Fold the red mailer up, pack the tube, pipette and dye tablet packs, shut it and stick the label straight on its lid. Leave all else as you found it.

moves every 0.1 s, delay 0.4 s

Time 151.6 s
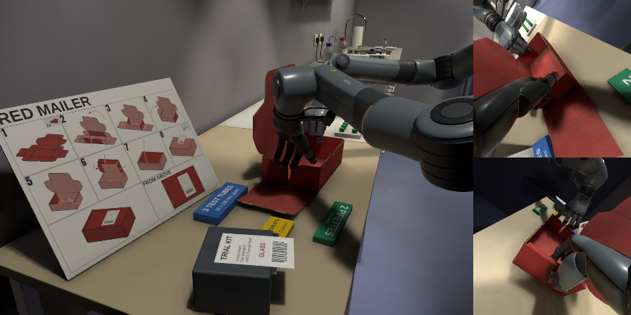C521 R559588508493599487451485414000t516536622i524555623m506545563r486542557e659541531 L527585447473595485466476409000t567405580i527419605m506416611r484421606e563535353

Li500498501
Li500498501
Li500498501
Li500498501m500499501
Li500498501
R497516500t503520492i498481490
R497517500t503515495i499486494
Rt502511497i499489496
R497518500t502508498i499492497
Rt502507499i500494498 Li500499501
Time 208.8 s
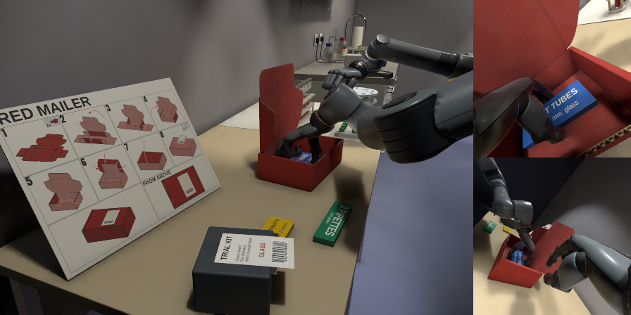C521 R574561531454583468432444453004t517532623i525561625m506544575r487540567e694539531 L544596487500600500584500446066t517495624i527414624m506412624r487458559e564538382

R499500500 L500468499t500491501i499508501m500507500r500501500
L504451496t500488501i499510501m500510500r500500497e489481495
L510449485t500484500i499510501m500510499e489482487
L513456473t500490499i500506500r500500497e491486476
L512472460t500508499i500496499m500497500r500500503e494491464
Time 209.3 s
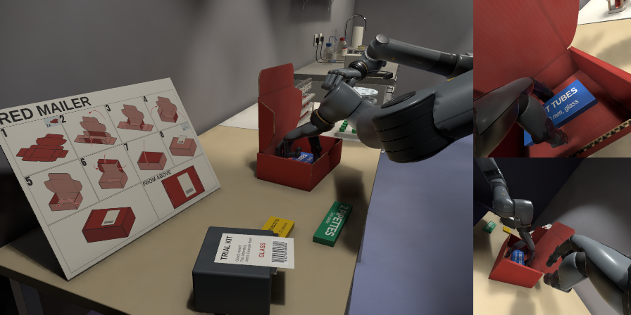C521 R574561532454583468432444453004t517532623i525561625m506544575r487540567e694539531 L544592487500600499584499446075t517497624i528405625m506406625r487459566e563536382

L507486450t500511500i500497499m500495501e498494454
L494494446t500510500e502494449
L482496447499499500500t500502500i500502500m500501500e505491448
L474498450499498500500m500501500e507488451
L473499452499498499500t500498500i500503500m500502500e510485453
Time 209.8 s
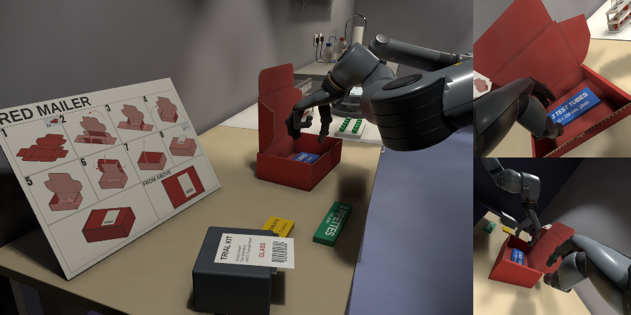C521 R574561532454583468432444453004t517532623i525561625m506544575r487540567e694539531 L548571474500600499584500446057t517488624i527413625m506415624r487460565e559530366

L481502450499498499500t500496500i500502500m500502500e515485452
L492505447500498500500t500499500e520483451
R501500500 L509510448500498500500t500498500i500502500m500502500
L521512455t500501500i500501500m500501500
L520509470499499500500m500500499
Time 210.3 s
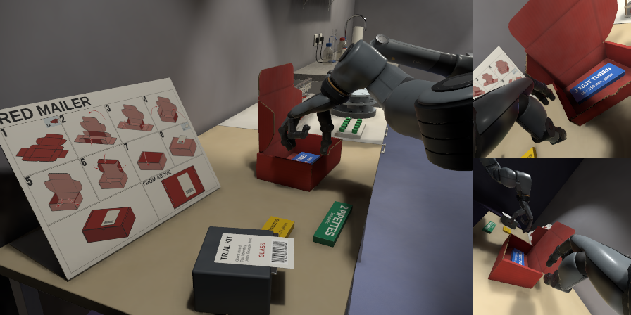C521 R574561532454583468432444453004t517532623i525561625m506544575r487540567e693539531 L538570446501600499586499449061t517492624i527414625m506414625r487460567e564523339

L512506484m500499500
L508504491
L506504491
L507504490
L508504489500499500500
